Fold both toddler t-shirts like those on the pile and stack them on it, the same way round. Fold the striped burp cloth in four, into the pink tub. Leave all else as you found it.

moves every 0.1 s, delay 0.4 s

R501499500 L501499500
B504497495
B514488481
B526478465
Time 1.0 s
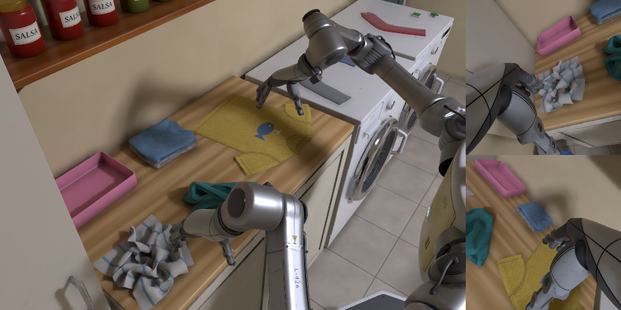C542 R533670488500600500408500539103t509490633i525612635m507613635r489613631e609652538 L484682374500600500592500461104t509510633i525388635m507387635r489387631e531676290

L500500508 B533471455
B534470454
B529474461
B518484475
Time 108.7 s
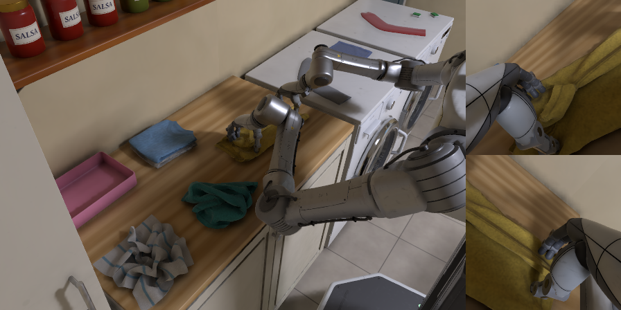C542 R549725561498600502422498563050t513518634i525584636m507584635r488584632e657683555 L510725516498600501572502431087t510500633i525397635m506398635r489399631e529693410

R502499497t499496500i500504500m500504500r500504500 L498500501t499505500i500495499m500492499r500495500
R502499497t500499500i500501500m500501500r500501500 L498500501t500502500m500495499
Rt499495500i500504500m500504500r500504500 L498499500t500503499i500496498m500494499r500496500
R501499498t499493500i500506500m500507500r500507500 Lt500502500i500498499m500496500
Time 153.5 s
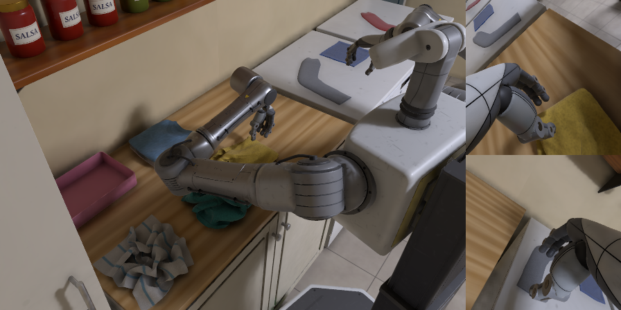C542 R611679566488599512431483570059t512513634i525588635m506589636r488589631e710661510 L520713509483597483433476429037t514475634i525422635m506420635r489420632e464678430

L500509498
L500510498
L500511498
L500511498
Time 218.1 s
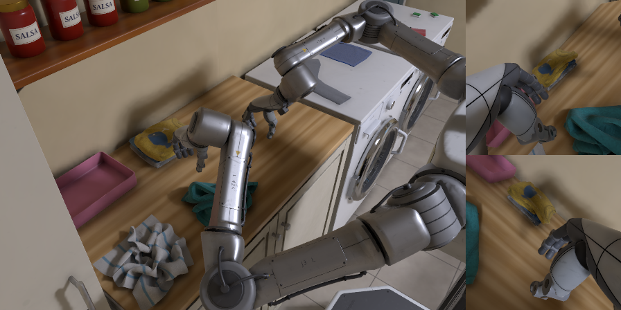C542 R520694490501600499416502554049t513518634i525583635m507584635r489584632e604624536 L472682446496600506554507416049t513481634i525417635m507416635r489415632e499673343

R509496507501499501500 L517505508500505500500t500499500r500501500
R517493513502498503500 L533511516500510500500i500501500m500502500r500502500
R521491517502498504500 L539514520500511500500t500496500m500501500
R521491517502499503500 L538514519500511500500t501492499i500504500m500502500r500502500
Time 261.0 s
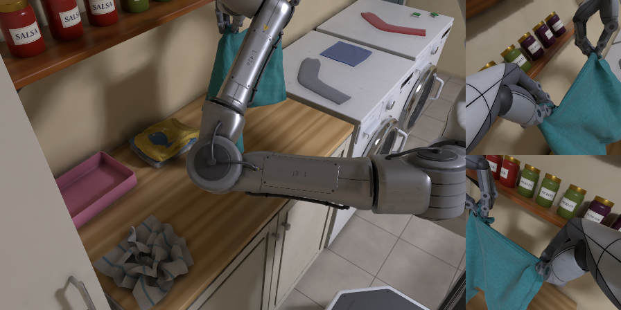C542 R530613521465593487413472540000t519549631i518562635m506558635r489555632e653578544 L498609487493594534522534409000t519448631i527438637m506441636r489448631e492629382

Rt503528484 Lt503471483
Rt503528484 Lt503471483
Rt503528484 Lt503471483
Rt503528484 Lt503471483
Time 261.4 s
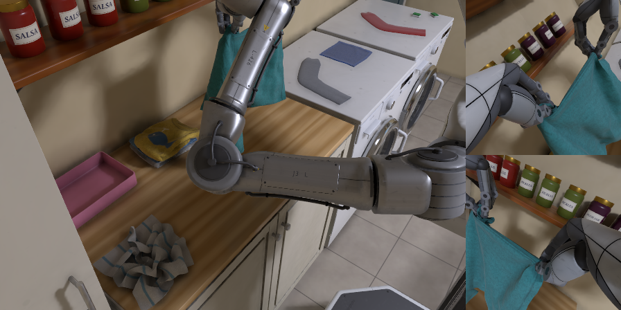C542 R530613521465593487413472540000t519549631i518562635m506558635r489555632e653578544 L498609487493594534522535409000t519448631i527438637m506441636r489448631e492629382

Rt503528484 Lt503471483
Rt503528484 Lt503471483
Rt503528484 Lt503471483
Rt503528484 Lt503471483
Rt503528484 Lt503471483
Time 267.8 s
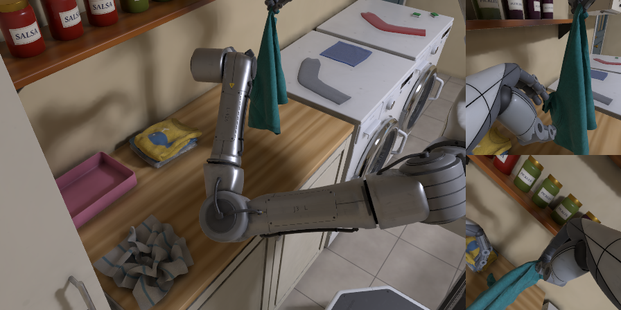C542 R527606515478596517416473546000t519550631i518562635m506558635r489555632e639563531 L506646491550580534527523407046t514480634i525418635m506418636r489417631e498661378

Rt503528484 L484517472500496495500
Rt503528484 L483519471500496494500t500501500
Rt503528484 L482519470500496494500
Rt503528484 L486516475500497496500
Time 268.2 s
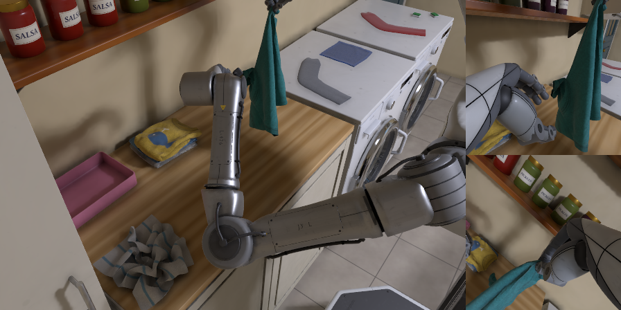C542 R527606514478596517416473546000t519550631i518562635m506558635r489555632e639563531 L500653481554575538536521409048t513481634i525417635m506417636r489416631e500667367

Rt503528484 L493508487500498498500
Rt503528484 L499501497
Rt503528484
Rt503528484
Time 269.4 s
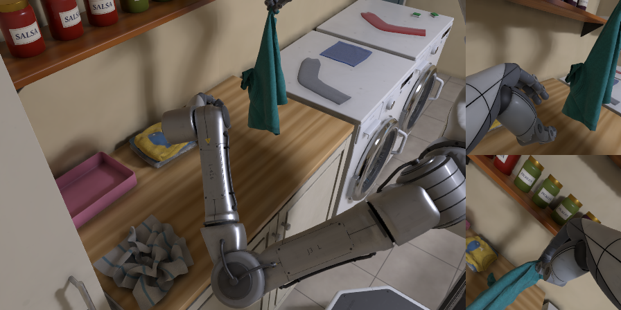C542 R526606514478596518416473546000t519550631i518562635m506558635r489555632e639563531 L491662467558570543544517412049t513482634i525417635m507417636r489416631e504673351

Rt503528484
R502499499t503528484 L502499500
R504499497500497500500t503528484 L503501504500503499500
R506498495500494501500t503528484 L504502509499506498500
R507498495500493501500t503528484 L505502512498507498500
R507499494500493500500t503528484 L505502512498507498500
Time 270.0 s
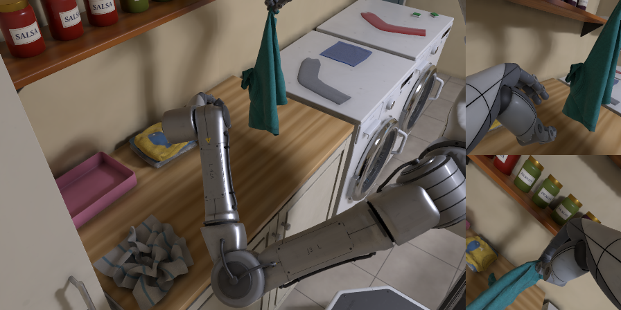C542 R526606514478596518416473546000t519550631i518562635m506558635r489555632e639563531 L491662467558570543544517412049t513482634i525417635m507417636r489416631e504673351

R507499493500492500500t503528484e506505502 L505502512498507498500
R507498493500492500500t503528484 L505502511498507498500t500499500
R507497493500492500500t503528484 L505502511498507498500
R507498493500492500500t503528484 L506502511499507499500
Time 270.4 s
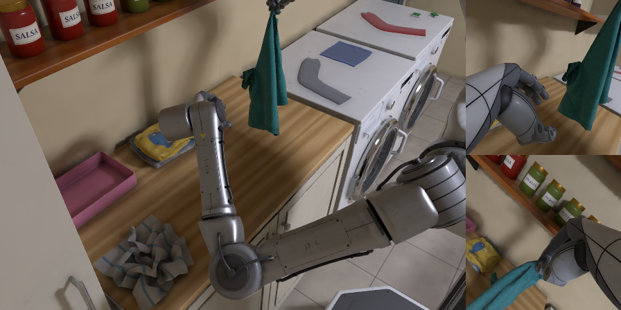C542 R528605513477596516413472540000t519550631i518562635m506558635r489555632e641564532 L492663470562569537538515409049t513482634i525417635m507417636r489416631e503672356

R506499493500492500500t503528484 L506503511499507499500
R506499493500493500500t503528484 L505503511498507498500i500501500m500501500r500501500
R506499493499493500500t503528484r500499500 L504502511498507498500
R507498493499492500500t503528484 L505502511498507498500
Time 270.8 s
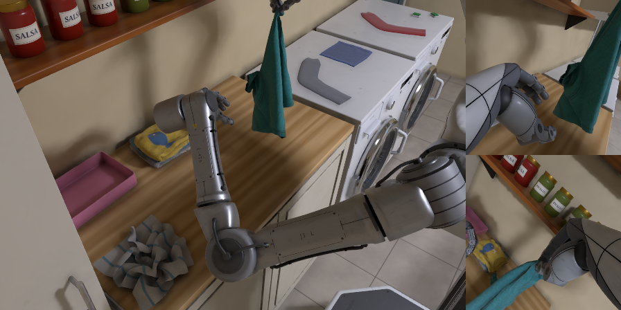C542 R530605509475596514409472530000t519550631i518562635m506558635r489555632e645566534 L494664475568567528528511405048t513481634i525417635m507417636r489416631e501671364

R507498494500492500500t503528484 L506502512498507498500
R507498493500492501500t503528484 L505502512499507498500
R506499492500492500500t503528484 L505503511499507498500
R506499493500492500500t503528484 L505503511498507498500
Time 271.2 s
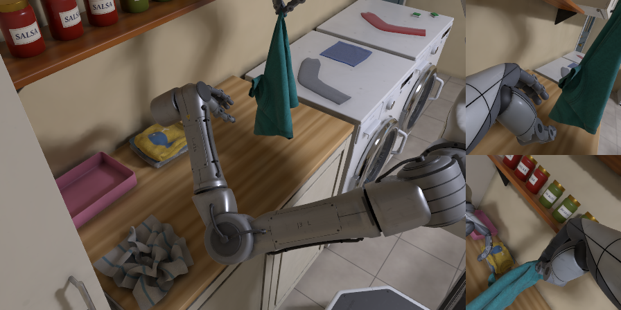C542 R532605507474596511406472519000t519550631i518562635m506558635r489555632e647568536 L496666479573566519518508402047t513481634i525418635m506417636r489417631e501669372

R506498493499492500500t503528484 L505503511498507498500
R506498493499492500500t503528484 L506502511498508498500t500499500i500501500m500501500r500501500
R506499493500493500500t503528484 L506502511499508499500
R506499493500493500500t503528484 L505503511499507499500
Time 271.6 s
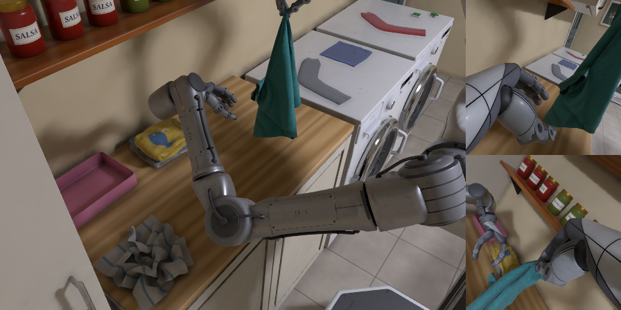C542 R534605504473596508404472508000t519550631i518562635m506557635r489554632e649571538 L498667484577563510508506400047t513481634i525418635m506418636r489417631e501667382

R504499495500495500500t503528484 L505503511498507498500
R502499497t503528484 L505502511498507498500
Rt503528484 L505502511498507498500
Rt503528484 L505502510499506498500
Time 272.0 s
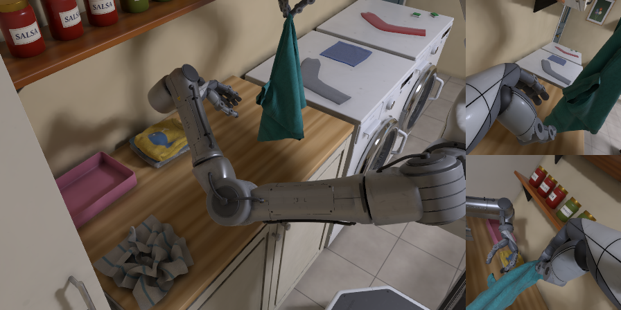C542 R536604501472596505404472497000t519550631i518562635m506557635r489554632e651573540 L500669489579561499496503400046t513480634i525419635m506418636r489418631e501663392

Rt503528484 L505501506499504499500
Rt503528484
Rt503528484
Rt503528484
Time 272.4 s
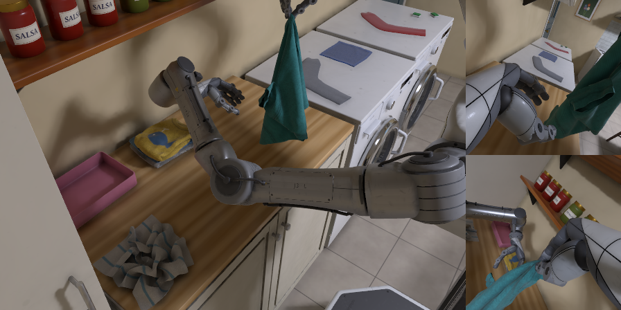C542 R537604500472596503404472493000t519550631i518562635m506557635r489554632e651574541 L501670494581558489486501401045t514480634i525419635m506419636r489418631e503659403

Rt503528484
Rt503528484
R501500499t503528484
Rt503528484 L500500498
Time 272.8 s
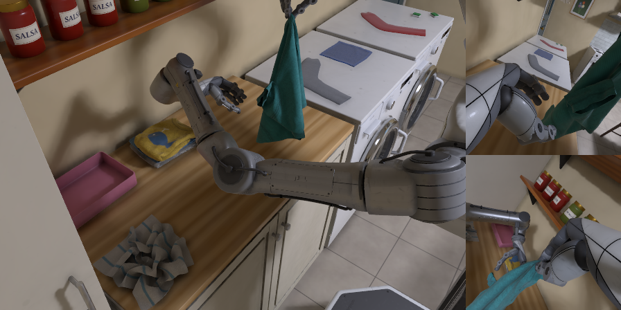C542 R537604500472596503404472493000t519550631i518562635m506557635r489554632e651574541 L503670496581557485482500402045t514480634i525419635m506419636r489418631e504657407

Rt503528484
Rt503528484
Rt503528484
Rt503528484
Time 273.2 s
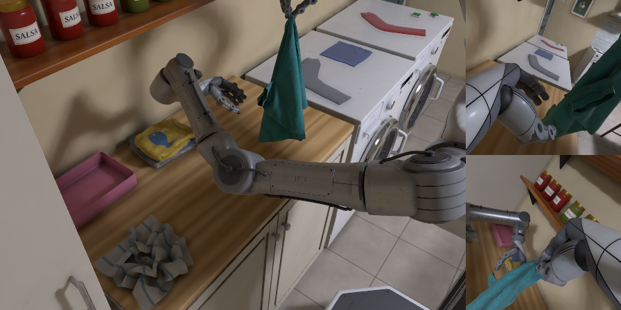C542 R537604500472596503404472493000t519550631i518562635m506557635r489554632e651575541 L502670496581557485482500402045t514480634i525419635m506419636r489418631e504657407

Rt503528484
Rt503528484
Rt503528484
Rt503528484
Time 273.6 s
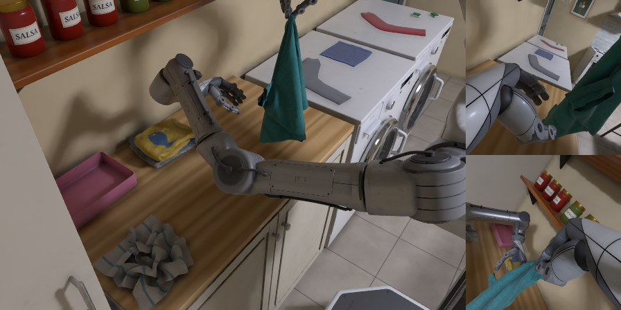C542 R537604500472596503404472493000t519550631i518562635m506557635r489554632e651575541 L502671495581557485482500402045t514480634i525419635m506419636r489418631e504657407

Rt503528484
Rt503528484
Rt503528484 L503501500500500499500r500502500
Rt503528484 L506505503500499497500t500495500i499503500m500502500
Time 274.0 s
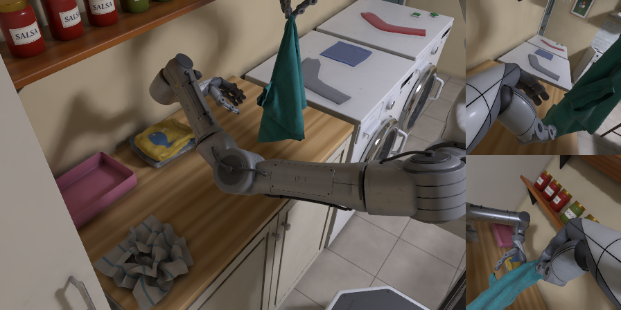C542 R537604500472596503404472493000t519550631i518562635m506557635r489554632e651575541 L502671495581557485482500402045t514480634i525419635m506419636r489418631e504657407

Rt503528484 L508508506499498495500t500499500i500501500r500501500
Rt503528484 L509509506499498494500m500501500r500501500
Rt503528484 L509509505499499494500t500493499i500504499m500503499r500502500
Rt503528484 L509508504499498494500t500499500i500501500m500501500r500501500
Rt503528484 L509507503500498494500t500497500i500503500m500503500r500503500
Rt503528484 L508506501500498494500t500496500i500502500
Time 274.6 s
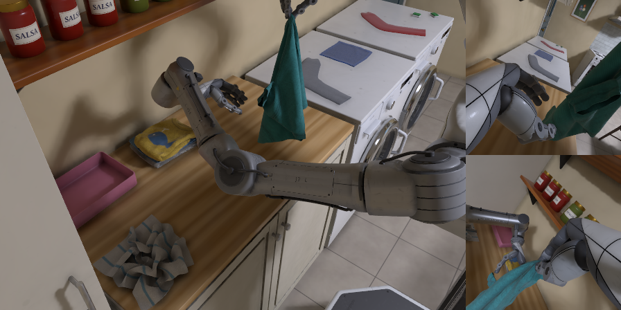C542 R537604500472596503404472493000t519550631i518562635m506557635r489554632e651575541 L504673497583553486484500401041t514478634i525421635m506420636r489420631e505658408

Rt503528484 L507505500499498494500t500501500i500500501m500501500r500501500
Rt503528484 L507503499499498494500t500501500i500499500r500502500
Rt503528484 L508502498499498495500t500492498i499505499m500503499
Rt503528484 L508501496t500500501i500502500m500501500r500501500
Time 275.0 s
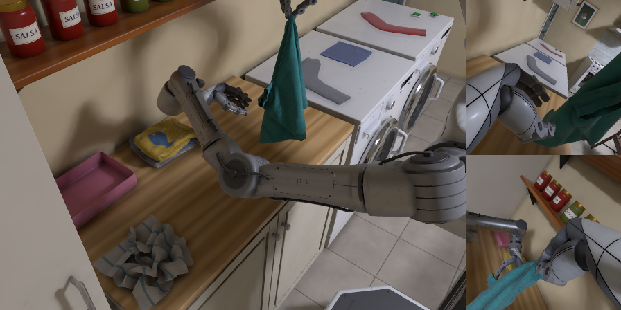C542 R537604500472596503404472493000t519550631i518562635m506557635r489554632e651575541 L507677500588545487486500401037t514476634i525422635m506422635r489421631e508662409

Rt503528484 L509501494500500499500t500499500i500501500
Rt503528484 L511500493500500499500t500493499i500504500m500503500e499506493
Rt503528484 L512500492500500499500t500501500i501500500m500501500e499507490
Rt503528484 L513500490500500498500i500499500
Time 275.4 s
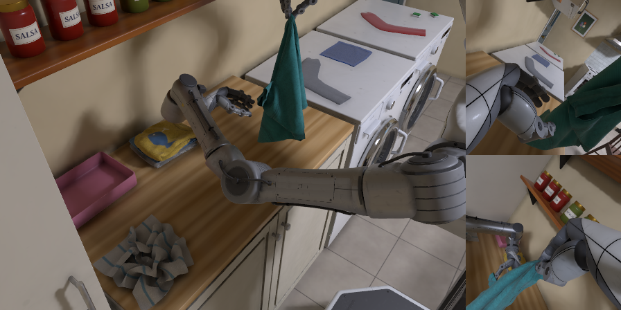C542 R537604500472596503404472493000t519550631i518562635m506557635r489554632e651575541 L510678500592537489489500401033t515473634i525424635m506424635r489424631e509667408

Rt503528484 L513499490
Rt503528484 L512499490500500499500m500499500
Rt503528484 L511499491500500499500
Rt503528484 L511499492
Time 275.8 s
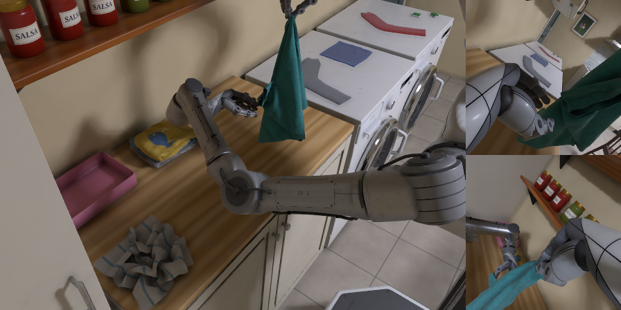C542 R537604500472596503404472493000t519550631i518562635m506557635r489554632e651575541 L515679498593536489489500401025t516468633i525428635m506427635r489424631e509671403

Rt503528484 L511498493
Rt503528484 L510498493
Rt503528484 L509498493
Rt503528484 L509498492
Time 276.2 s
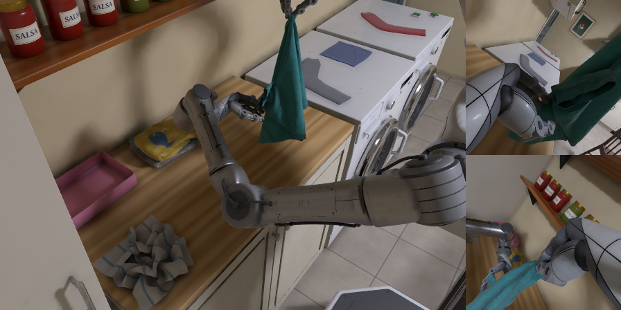C542 R537604500472596503404472493000t519550631i518562635m506557635r489554632e651575541 L520679494593535489489500401032t515473634i525425635m506425635r489424631e509676397

Rt503528484 L509497492
Rt503528484 L509496493
Rt503528484 L508497495
Rt503528484 L504498497
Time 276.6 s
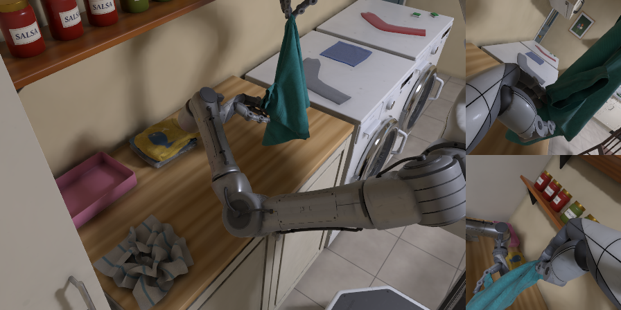C542 R537604500472596503404472493000t519550631i518562635m506557635r489554632e651575541 L524678492593534489489500401032t515473634i525425635m506425635r489424631e510679393

Rt503528484
Rt503528484
Rt503528484
Rt503528484
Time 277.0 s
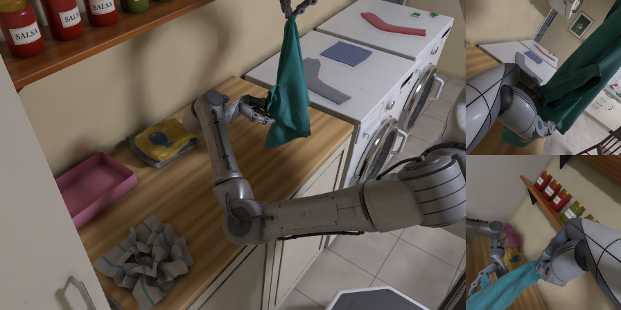C542 R537604500472596503404472493000t519550631i518562635m506557635r489554632e651575541 L527677489593534489489500401032t515473634i525425635m506425635r489424631e510681390

Rt503528484
Rt503528484
Rt503528484
Rt503528484
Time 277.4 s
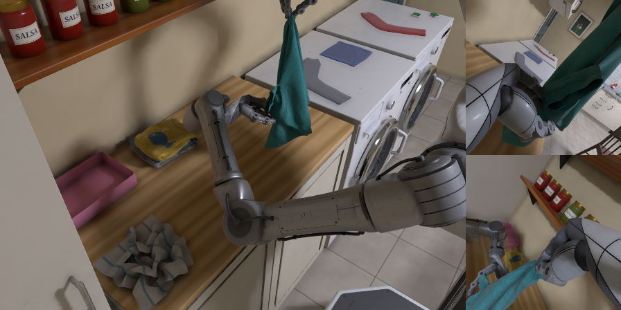C542 R537605500472596503404472493000t519550631i518562635m506557635r489554632e651575541 L527677489593534489489500401032t515473634i525425635m506425635r489424631e510681390

Rt503528484
Rt503528484
Rt503528484
Rt503528484
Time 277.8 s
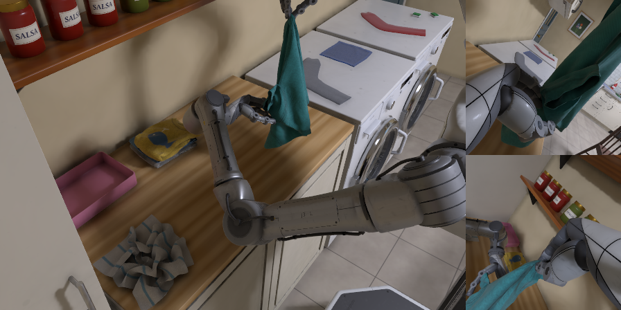C542 R537604500472596503404472493000t519550631i518562635m506557635r489554632e651575541 L527677489593534489489500401032t515473634i525425635m506425635r489424631e510681390

Rt503528484
Rt503528484
Rt503528484
Rt503528484
Rt503528484
Rt503528484
Rt503528484
Rt503528484
Rt503528484
Rt503528484
Rt503528484
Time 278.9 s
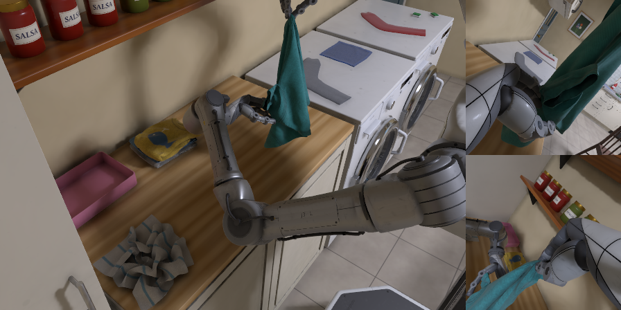C542 R537604500472596503404472493000t519550631i518562635m506557635r489554632e651575541 L527677489593534489489500401032t515473634i525425635m506425635r489424631e510681390

Rt503528484
Rt503528484 Lr500501500
Rt503528484 L502496498t500497500i500501500r500503500
Rt503528484 L503492497t500500501i500499500
Rt503528484 L504489497t500499500i500501500
Rt503528484 L504489497t500494499i500503500m500502500r500504500
Rt503528484 L503492497t500499499i500501500r500499500
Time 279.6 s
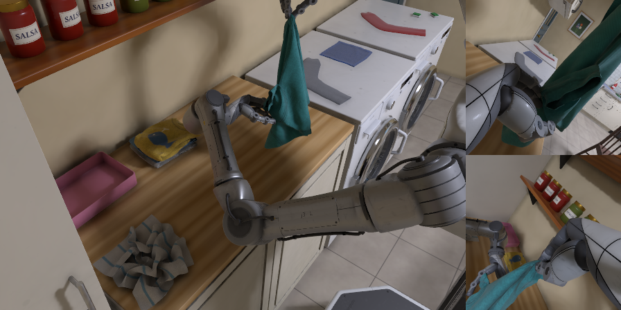C542 R537604500472596503404472493000t519550631i518562635m506557635r489554632e651575541 L527677489593534489489500401032t515473634i525425635m506425635r489424631e510681390

Rt503528484 L502494497t500501500m500501500
Rt503528484 L501496498
Rt503528484
Rt503528484 Lr500501500
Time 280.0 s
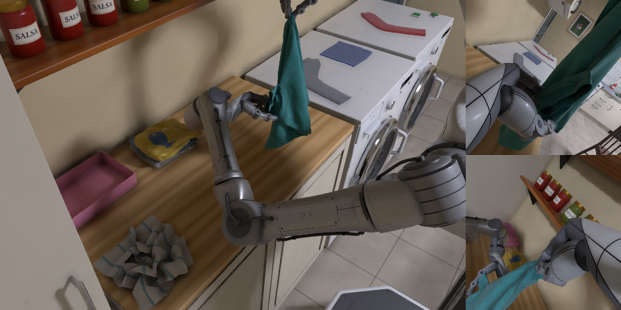C542 R537604500472596503404472493000t519550631i518562635m506557635r489554632e651575541 L528674488593534489489500401029t515471634i525426635m506426635r489428631e509680389

Rt503528484 L502499499t500499500r500503500
Rt503528484 Lt501491498i500504499m500502499r500505500
Rt503528484 Lt500499500i500501500m500502500r500501500
Rt503528484 Lt500498500i500501500m500501500r500501500
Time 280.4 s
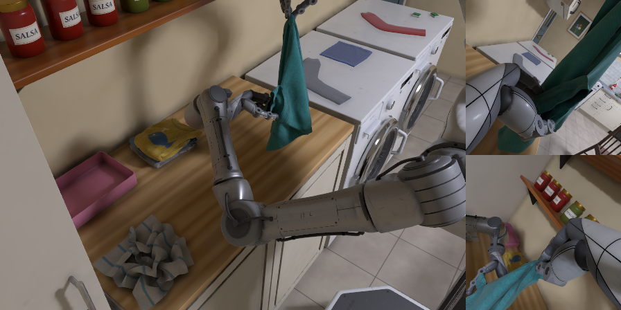C542 R537604500472596503404472493000t519550631i518562635m506557635r489554632e651575541 L529672488593534489489500401029t515471634i525426635m506427635r489426631e509680389

Rt503528484 Lt500492498i500504499m500502500r500502500
Rt503528484 Lt501483495i499509498m500504499
Rt503528484 Lt501481494i499511497m500506498r500503500
Rt503528484 Lt500488496
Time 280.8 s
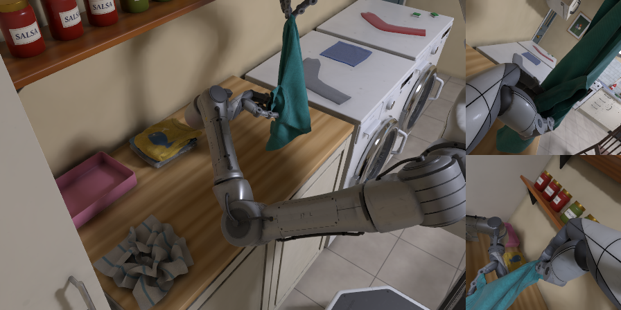C542 R537604500472596503404472493000t519550631i518562635m506557635r489554632e651575541 L529672488593534489489500401022t516467633i525429635m506428635r489430631e509680389

Rt503528484 L501498499t499492497i500506498m500505499r500503500
Rt503528484 Lt499494498i499506499
Rt503528484 Lt500491497i499507498m500503500r500503500
Rt503528484 Lt500490497i499508498m500503500
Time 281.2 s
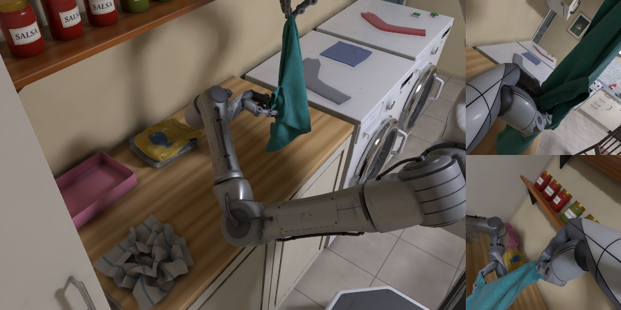C542 R537604500472596503404472493000t519550631i518562635m506557635r489554632e651575541 L529672488593534489489500401003t518453630i524436633m506432634r489432631e509680389

Rt503528484 L502499499t500489496i499509498m500503500r500503500
Rt503528484 Lt500489495i499510497m500504499
Rt503528484 Lt501481491i498515495m500506498r500503500
Rt503528484 Lt501480490i498516494m500506498
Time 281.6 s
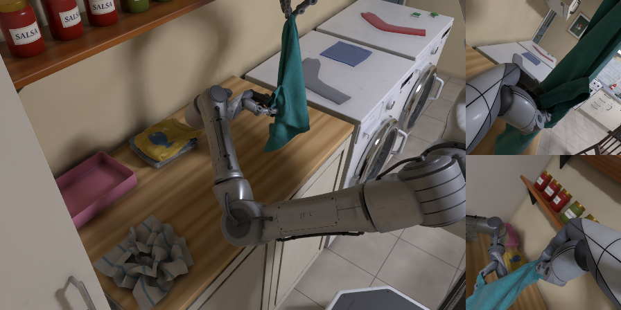C542 R537604500472596503404472493000t519550631i518562635m506557635r489554632e651575541 L529672488593534489489500401000t518452630i524437633m506437633r489435631e509680389

Rt503528484 Lt502475487i498518492m499507497r500502500
Rt503528484 Lt503474486i498520492m499508497r500502500
Rt503528484 Lt503474486
Rt503528484 Lt502475486m500508497r500502500
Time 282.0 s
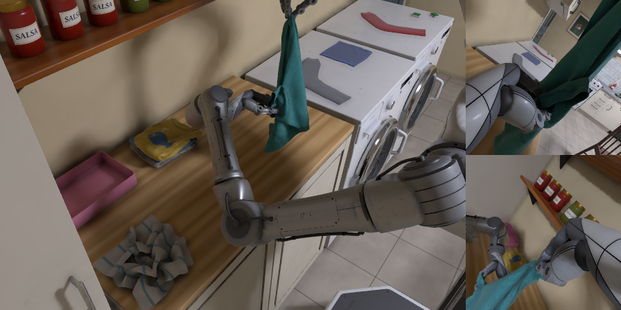C542 R537604500472596503404472493000t519550631i518562635m506557635r489554632e651575541 L529672488593534489489500401000t519451630i524437634m506439633r489438631e509680389

Rt503528484 Lt503475486i495521491m500509497
Rt503528484 Lt503474486r500502500
Rt503528484 Lt503474486
Rt503528484 Lt503473485i495522490r500502500
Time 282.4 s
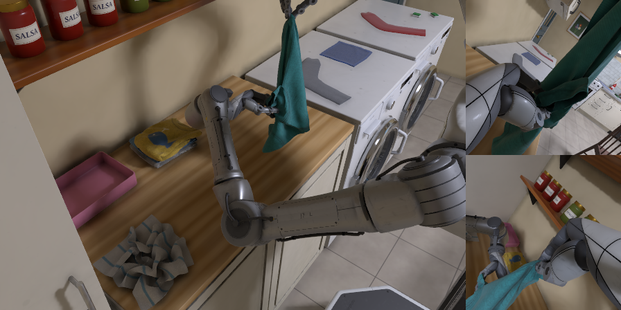C542 R537604500472596503404472493000t519550631i518562635m506557635r489554632e651575541 L529672488593534489489500401000t519449630i527438635m506441633r489441631e509680389

Rt503528484 Lt503473485m500509495
Rt503528484 Lt503473485
Rt503528484 Lt503473485
Rt503528484 Lt503473485i495523490
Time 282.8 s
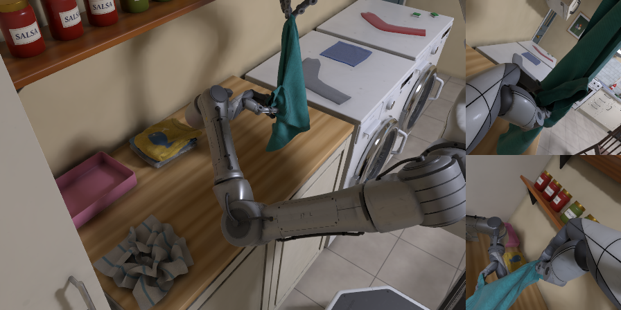C542 R537604500472596503404472493000t519550631i518562635m506557635r489554632e651575541 L529672488593534489489500401000t519449631i526438635m506441634r489443631e509680389

Rt503528484 Lt503473485
Rt503528484 Lt503473485
Rt503528484 Lt503473484i498525489m500510495
Rt503528484 Lt503474485
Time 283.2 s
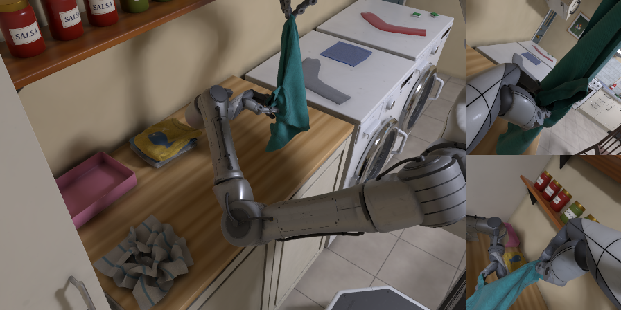C542 R537604500472596503404472493000t519550631i518562635m506557635r489554632e651575541 L529672488593534489489500401000t519449631i526437636m506441634r489444631e509680389

Rt503528484 Lt503474485
Rt503528484 Lt503474485r500501500
Rt503528484 Lt503473485i493522490
Rt503528484 Lt503473485
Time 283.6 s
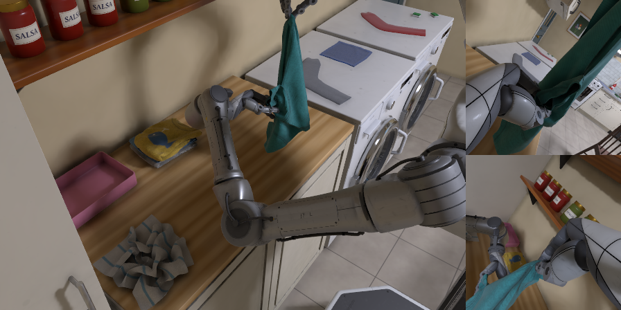C542 R537604500472596503404472493000t519550631i518562635m506557635r489554632e651575541 L529672488593534489489500401000t519448631i523436636m506441634r489444631e509680389

Rt503528484 Lt503474485
Rt503528484 Lt503473484m499511495
Rt503528484 Lt503473484i497525488
Rt503528484 Lt503473484
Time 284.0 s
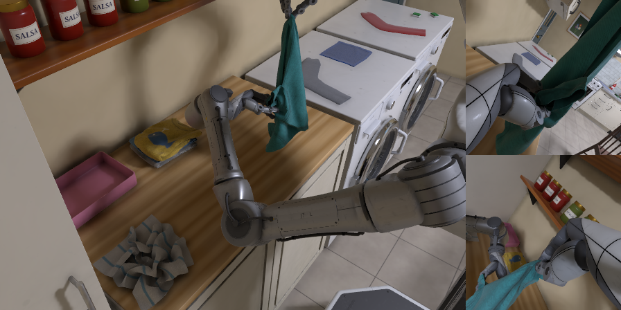C542 R537604500472596503404472493000t519550631i518562635m506557635r489554632e651575541 L529672488593534489489500401000t519448631i527438636m507441634r489445631e509680389

Rt503528484 Lt503473485i497525489
Rt503528484 Lt503473485
Rt503528484 Lt503473485
Rt503528484 Lt503473484
